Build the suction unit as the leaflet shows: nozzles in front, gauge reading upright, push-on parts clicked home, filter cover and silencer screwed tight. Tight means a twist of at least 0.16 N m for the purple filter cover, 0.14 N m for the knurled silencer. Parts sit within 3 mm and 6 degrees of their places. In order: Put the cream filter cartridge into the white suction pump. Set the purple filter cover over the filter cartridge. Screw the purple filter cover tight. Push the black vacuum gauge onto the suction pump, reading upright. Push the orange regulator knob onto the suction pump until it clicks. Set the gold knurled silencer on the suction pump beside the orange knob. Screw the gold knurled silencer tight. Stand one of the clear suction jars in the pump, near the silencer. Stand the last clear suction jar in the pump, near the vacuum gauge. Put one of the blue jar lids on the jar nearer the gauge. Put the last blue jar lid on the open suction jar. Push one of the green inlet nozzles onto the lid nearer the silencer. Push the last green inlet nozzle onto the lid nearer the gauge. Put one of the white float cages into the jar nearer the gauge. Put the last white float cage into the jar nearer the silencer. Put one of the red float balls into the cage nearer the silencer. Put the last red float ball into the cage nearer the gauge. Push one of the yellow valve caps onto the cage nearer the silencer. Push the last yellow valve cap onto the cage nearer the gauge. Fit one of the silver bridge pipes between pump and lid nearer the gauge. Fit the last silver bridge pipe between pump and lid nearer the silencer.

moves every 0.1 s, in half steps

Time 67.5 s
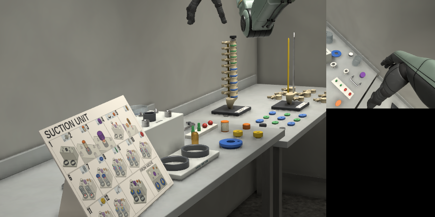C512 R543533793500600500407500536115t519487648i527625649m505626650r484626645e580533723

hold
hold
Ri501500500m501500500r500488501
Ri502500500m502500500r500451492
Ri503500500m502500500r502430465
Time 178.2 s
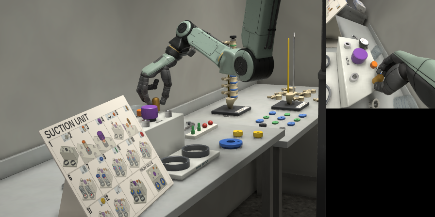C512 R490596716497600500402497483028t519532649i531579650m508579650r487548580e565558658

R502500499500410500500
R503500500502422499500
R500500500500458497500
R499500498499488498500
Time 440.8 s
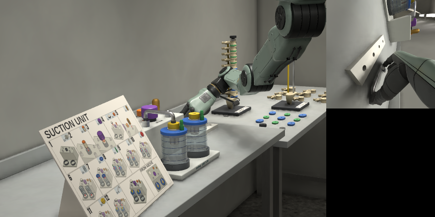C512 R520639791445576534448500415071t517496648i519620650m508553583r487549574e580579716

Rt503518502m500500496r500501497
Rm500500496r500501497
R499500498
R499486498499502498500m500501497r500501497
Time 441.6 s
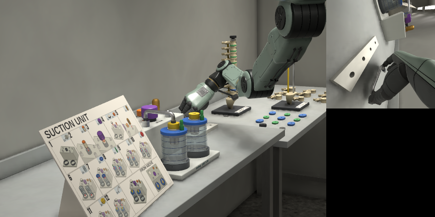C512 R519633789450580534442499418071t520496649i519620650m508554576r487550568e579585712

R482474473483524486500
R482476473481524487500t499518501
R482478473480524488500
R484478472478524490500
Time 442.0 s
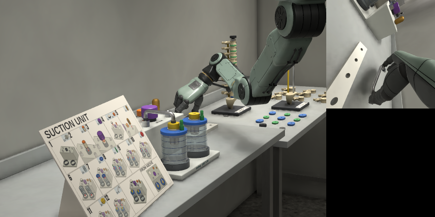C512 R516628783465589530428495431071t519497648i519620650m508554576r487551568e575590708

R484478472479524491500
R481476472478522493500
R481476469478522493500
R481476469479524494500
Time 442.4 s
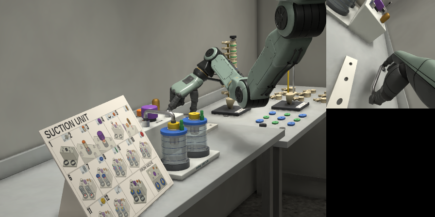C512 R512623776476595520416490446071t519497648i519620650m508554576r487551568e573591705

R481478466478524495500
R484476466477522498500
R483474465477522498500
R483474462477522498500
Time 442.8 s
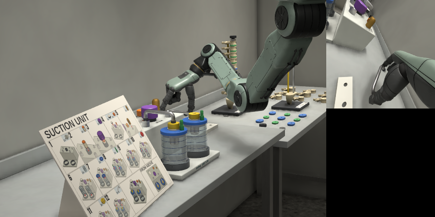C512 R508617767483598506407485467071t518497648i519620650m508554576r487551568e571594702

R487474461477520498500
R490474461477520501500
R493474461476522502500
R497474460476522502500
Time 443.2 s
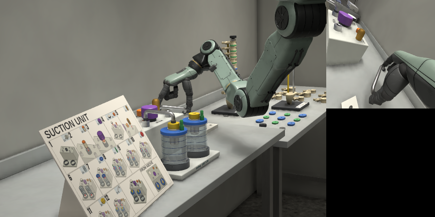C512 R506611758482598492403481486071t518497648i519620650m508554576r487551568e571598699

R500472460479520503500
R506472461477520504500
R510472462475520505500
R513474463475520505500
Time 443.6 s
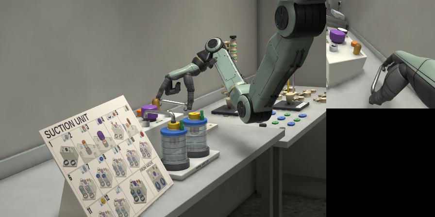C512 R507606750478595480402478503071t518497648i519620650m508554576r487551568e574602694

R514474461477520504500
R516474460477520504500
R516474457475518505500
R518474456475516505500
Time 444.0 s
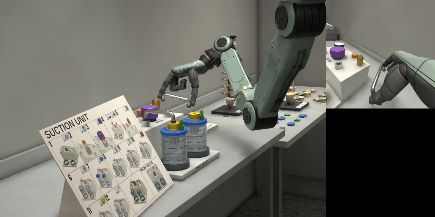C512 R510600740471590467405477522071t518497648i519620650m508554576r487551568e577607689

R516476454477516504500
R512476450477514504500
R511476446474514504500
R509476443476512502500
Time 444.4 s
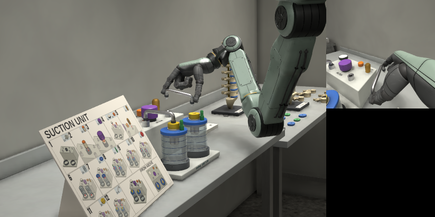C512 R513593727462581455410480539071t518497648i519620650m508554576r487551568e581611683

R506476439474508501500
R502478438474506501500
R501480436476506500500
R498484433476506500500
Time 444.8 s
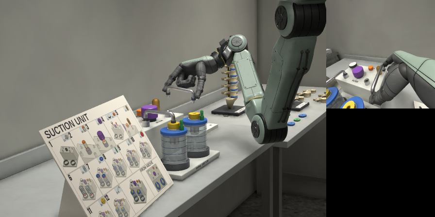C512 R514588715459572445413487547071t518497648i519620650m508554576r487551568e582615676

R497490432474504501500
R495500433476502500500
R493512440479502500500
R495526457484500500500
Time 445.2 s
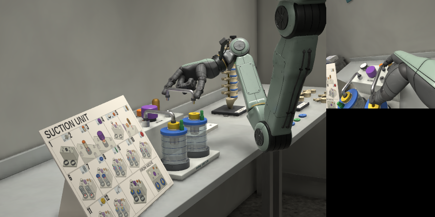C512 R513587698457561433415497552071t518497648i519620650m508554576r487551568e583619667

R498530476492498499500
R499520493
R500506500
hold
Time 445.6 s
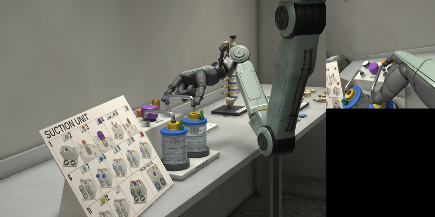C512 R512591695458558431414499552071t518497648i519620650m508554576r487551568e585621662

hold
R503506500496504501500
R504512499493504501500
R504512499494502500500
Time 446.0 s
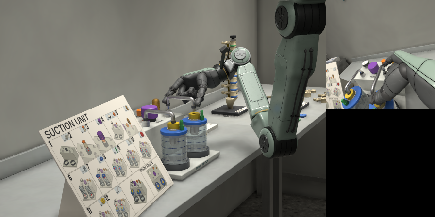C512 R513593695456556430415501553071t518497648i519620650m508554576r487551568e586621660

R502508499
R500508500
R500510500
R500512500
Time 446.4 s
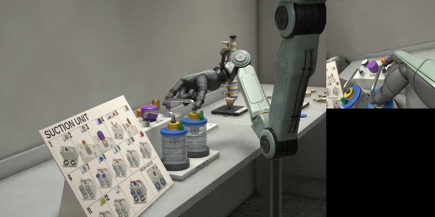C512 R513595695456555429416501553071t518497648i519620650m508554576r487551568e586622659

R500514500
R500512500
R500508500500498500500t500518502i501484503
hold
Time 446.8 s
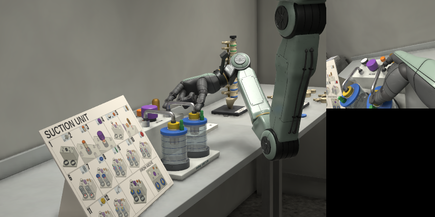C512 R513597694457555429415501553071t518497648i520620650m508554576r487551568e587622658

hold
hold
Rt500514501i500488502
R498498501t500505501i500496501
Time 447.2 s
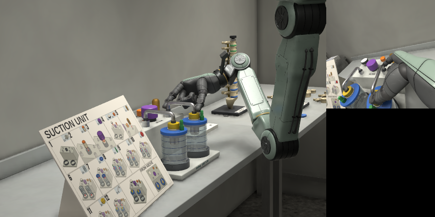C512 R513597695457555429415501553071t518497649i520621649m508554576r487551568e586622658

Rt500499500i500500501
R498498501i500500501
R498498501t500499500i500501500
R498498501
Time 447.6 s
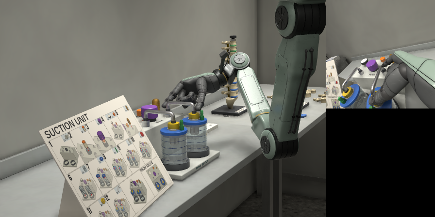C512 R513597695457555429415501553075t518494648i520621650m508554576r487551568e586622658

Rt500498500i500503499
Rt501493499i500506498m500499504r500499503
Rt502492499i500504499m500500507r500499506
Rm500500507r500499506
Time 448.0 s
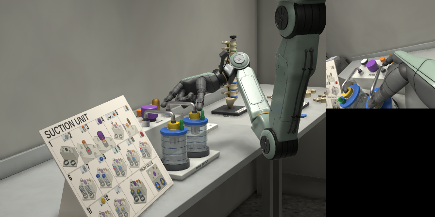C512 R512597695457555429415501553082t519488648i520625648m508553581r487550572e586622659

Rm500500507r500499507
Rt501497499m500499506r500499506
Rt501497499m500499505r500499504
Rr500499502
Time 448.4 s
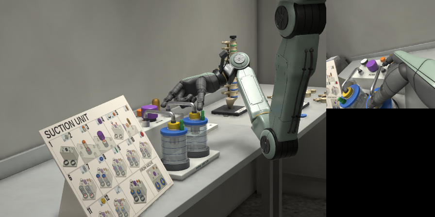C512 R512597695457555429415501553082t519488648i520625648m508552588r487549579e586622659

hold
Rt501497499m500500501
hold
Rt501497499
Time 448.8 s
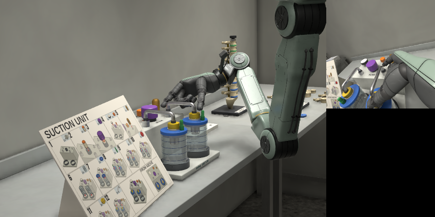C512 R512597695457555429415501553082t520487647i520625648m508552589r487548579e586622659

hold
hold
Rt500497498
Rt500498498
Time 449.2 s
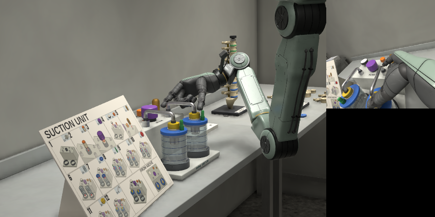C512 R512597695457555429415501553083t520487647i520625648m508552590r487548579e586622659

hold
Rt501500500
Rt498503501
Rt499505501
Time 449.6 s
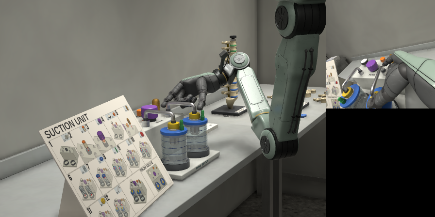C512 R512597695457555429415501553081t519489647i520625648m508552590r487548579e586622659

Rt503504501
Rt502499501
Rt500496501
hold
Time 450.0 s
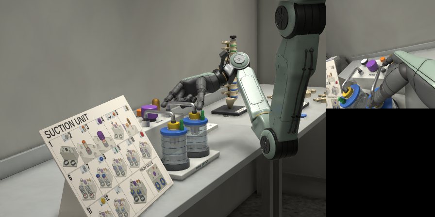C512 R512597695457555429415501553081t520489648i520625648m508552590r487548579e586622659

hold
Rt499498499
hold
Rt499497499
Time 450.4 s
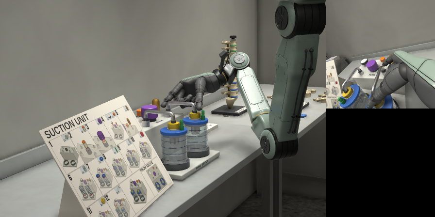C512 R512597695457555429415501553081t520489648i520625648m508552590r487548579e586622659

hold
hold
Rt499496499
hold
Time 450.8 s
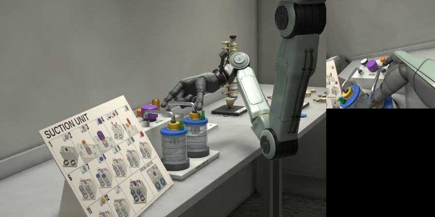C512 R512597695457555429415501553082t520488648i520625648m508552590r487548579e586622659

hold
Rt498496499
hold
hold
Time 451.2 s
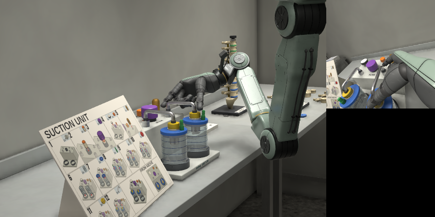C512 R512597695457555429415502553083t520487647i520625648m508552590r487548579e586622659

hold
hold
hold
hold
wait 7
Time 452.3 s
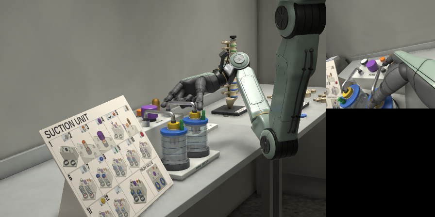C512 R512597695457555429415502553083t520487647i520625648m508552590r487548579e586622659

Rt499497498
Rt499496498
Rt499495497
hold
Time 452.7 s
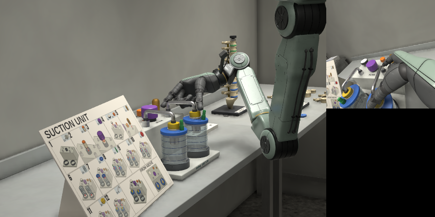C512 R512597695457555429415501553085t519485646i520625648m508552590r487548579e586622659

hold
R502498499t499498499
hold
hold
R503492503
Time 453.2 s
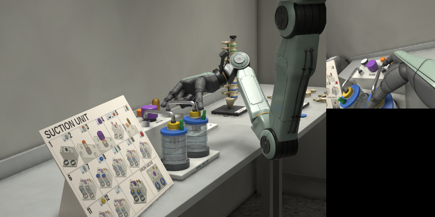C512 R512596695457555429415501553085t519485646i520625648m508552590r487548579e586622659

R506478510
R511458519t500500501
R516438528t501503502
R518428530t501503502
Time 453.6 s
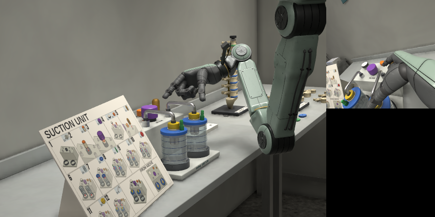C512 R515588699457555429415501553085t519485646i520625648m508552590r487548579e585619667

R516424525
R511434516
R504450507
R500472500
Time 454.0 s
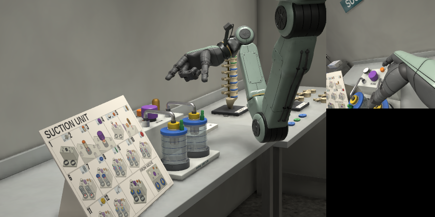C512 R517575703457556429415501553083t519487647i520625648m508552590r487548579e583613680

R499490498
R499498498
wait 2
Rm500500501
Ri503500500m499502515
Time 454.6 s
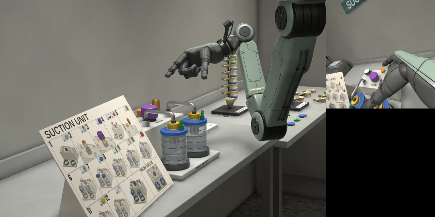C512 R517572703457555429415501553083t519487647i520625648m508552591r487548579e582613680

Ri507500501m498515540
Ri508500500m499551554
Ri507500500m501567541
Ri504500500m502550517
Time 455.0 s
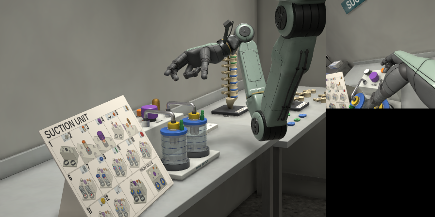C512 R517572703457555429415501553105t519487647i529625649m506598648r487548579e582613680

Rm502528502
hold
hold
R500496500
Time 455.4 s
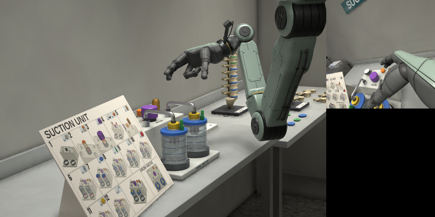C512 R517572703457555429415501553115t519487647i530625649m508625650r487548579e582613680

R500490500e500490500
R500480500e502480499
R500470500e500470497
R500460500e500462500
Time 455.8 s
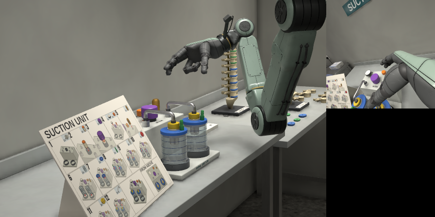C512 R517566703457555429415501553115t519487647i530625649m508626650r487548579e582609681

R500452500e500456503
R500446500e498452507
R500452500e500456503
R500456500e500458500
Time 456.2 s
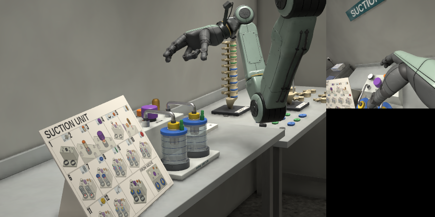C512 R517555703457555429415501553115t519487647i530625649m508626650r487548579e582598682

R502458499e502460499
R500458500e500460500
R500462500e500462497
R500460500e500460497
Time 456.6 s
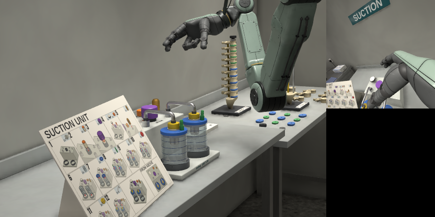C512 R517547703457555429415501553115t519487647i530625649m508626650r487548579e582589682

R500458500e500458497
R500458500e500458497
R499458498e500460497
R499456498e498458501
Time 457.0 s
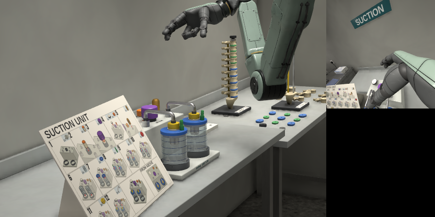C512 R517537703457555429415501553115t519487647i530625649m508626650r487548579e582580682

R500456500e500458503
R500460500e500460500
R500462500e500462497
R500460500e502460499
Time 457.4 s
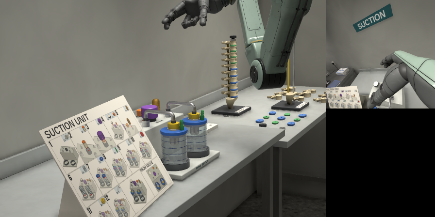C512 R517528703457555429415501553115t519487647i530625649m508626650r487548579e582570682

R500460500e502460499
R500460500e502460499
R500462500e502462496
R500470500e502464490
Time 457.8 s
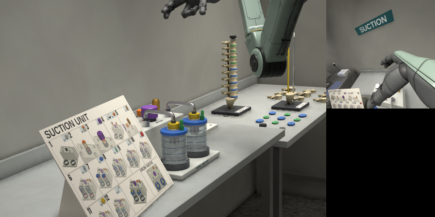C512 R517519703457555429415501553115t519487647i530625649m508626650r487548579e582561682

R500480500e502474490
R502488499
hold
hold
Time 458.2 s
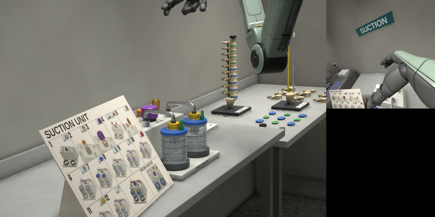C512 R517517703457555429415501553115t519487647i530625649m508626650r487548579e582558680

hold
hold
R491506492503506500500t500502501i500494501m500498500
R483518483507512499500t500505501i500492501m500494500
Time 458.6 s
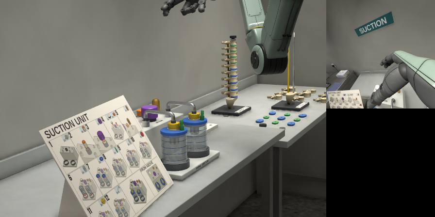C512 R516518702455556431417501555115t520488648i530621650m508624650r487548579e582559679

R476538475510516497500t500509501i500493501m500491500
R469556474513520497500t500511501i500495500m500495500
R467566473515522495500i500495500m500495500
R471570475515522493500t500502501i500499500
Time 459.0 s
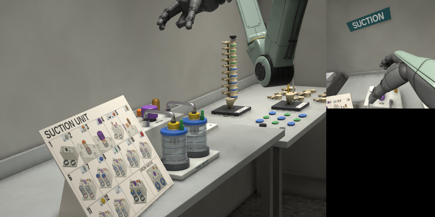C512 R509531697447564444426497567096t520500651i530613650m508616650r487548579e583565664

R475570480515518487500t500515502i500490501m500487500r500500498
R477568485514516483500t500494498i500499500m500498500r500500501
R480566488514514480500t500496498m500501500r500500501
R482566489514514480500t500493498m500504500
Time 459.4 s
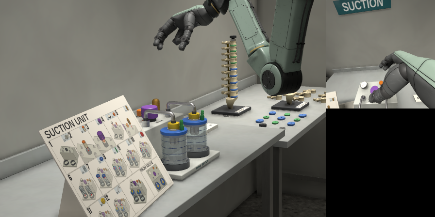C512 R504547694451577458434499575095t520498649i530612650m508613650r487548580e585569649

R486562483513514478500t500500499i500501500m500499500
R491558474513514475500t500519502i500490501m500490500r500500498
R494554466515514477500t500500499i501500500m500501500r499500500
R498552457513514478500t500497499m500503500r500500501
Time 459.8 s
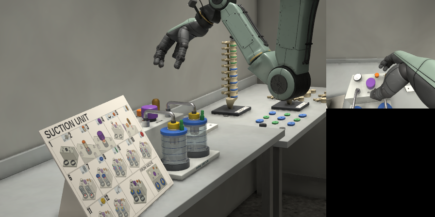C512 R503559690461587470441502581080t520508650i530607651m508607650r487548579e589570639

R501548452512514480500i500506499r500500501
R501544449512516480500
R501544449512516480500
R500546450510514481500
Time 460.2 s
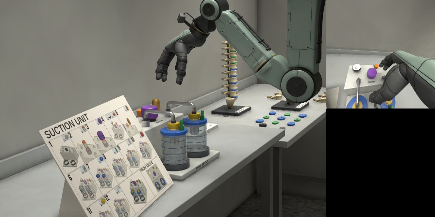C512 R504571678474595483453502588094t520500648i531613650m508612650r487548580e596571632

R500548450508514482500
R498550449510514481500
R498554449510516481500
R497556450510516481500
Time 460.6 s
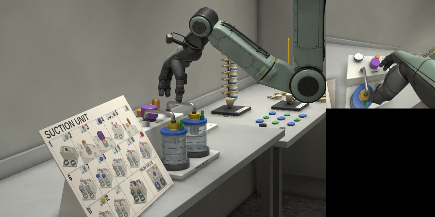C512 R504583667486599494465501594094t520500648i531613650m508612650r487548580e600571631

R498560452509514479500
R496562456507512481500
R497558466505510485500
R499550477502508490500
